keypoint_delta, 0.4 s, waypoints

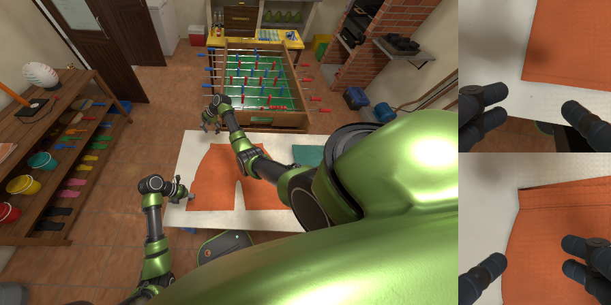R -100 728 617, 0 100 0, 100 0 -3, 46, tips 0 -32 145, 12 31 147, -12 31 147. L -221 790 214, 0 100 0, 100 0 7, 45, tips 0 31 145, 12 -30 147, -12 -30 147. Base. Head -26 57. Camera 939, 1 84 53, 100 -1 0

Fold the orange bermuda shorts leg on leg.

R500599500496499500505499499t500500500i500500500m500500500 L500599500505500500496500500t500500500i500500500m500500500 B500500500 E500500
